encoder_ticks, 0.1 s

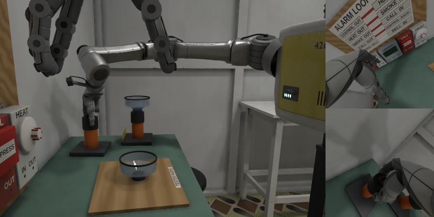R joints 80 57 -79 69 -119 93 -73, 724 -391 122, 1 1 -100, 20 -98 -1, 53, tips 13 17 134, 26 86 136, 7 87 135, -11 45 61. L joints 73 70 -44 121 70 -91 63, 636 261 347, 0 0 -100, -100 0 0, 104, tips 9 10 133, 25 -112 135, 7 -113 135, -11 -113 131. Torso joints 718. Base. Camera 639 526 347, -21 -96 -19, -98 22 1
2957,2696,1150,2829,697,3109,1218,53,13,17,134,26,86,136,7,87,135,-11,45,61,2874,2845,1547,3424,2850,1008,2770,104,9,10,133,25,-112,135,7,-113,135,-11,-113,131,718,0,0,2048

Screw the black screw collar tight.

2964,2644,1153,2735,718,3195,1315,54,13,17,134,26,87,135,7,87,135,-11,45,62,2874,2846,1548,3426,2851,1008,2771,104,9,10,133,25,-112,135,7,-113,135,-11,-113,131,718,0,0,2048
